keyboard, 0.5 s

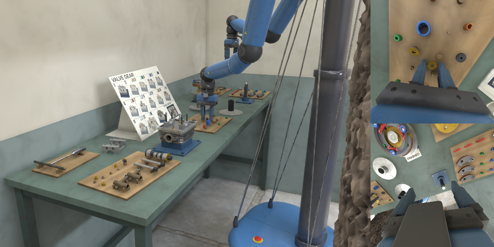R 284 219 2035, 0 100 0, 60 0 80, 94. L 108 464 1579, 0 100 0, -94 0 34, 31. Base. Camera 484, 0 30 95, 100 0 0

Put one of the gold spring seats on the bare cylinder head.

L> r2 w1 x31
